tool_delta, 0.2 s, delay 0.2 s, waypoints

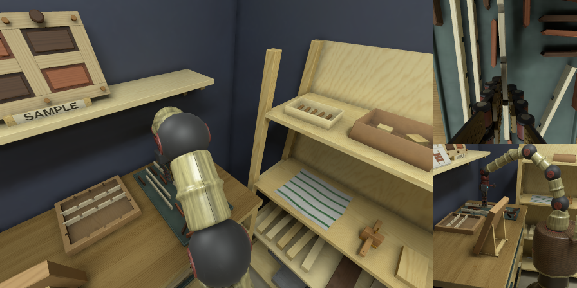R -220 699 685, 0 100 -1, 74 0 67, 7. Base. Camera 771, 0 59 81, 100 0 0

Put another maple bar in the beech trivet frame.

R508431488500501457493 B500499500
